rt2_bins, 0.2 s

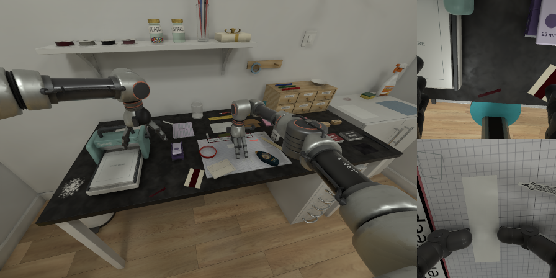R 747 -303 4, 1 0 -100, -100 -1 -1, 24, tips 0 -23 128, 23 103 129, 0 18 130, -23 103 129. L 665 130 180, 0 0 -100, 0 -100 0, 126, tips 0 76 145, 23 -74 147, 0 -74 147, -23 -74 147. Camera 133 -18 571, 77 -17 -62, -21 -98 0

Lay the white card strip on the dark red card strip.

0 128 128 128 128 128 128 209 128 129 128 128 128 128 128 127 128 128 128 128 128 128 128 128 128 128 0 128 128 128 128 128 128 128 128 128 128 128 128
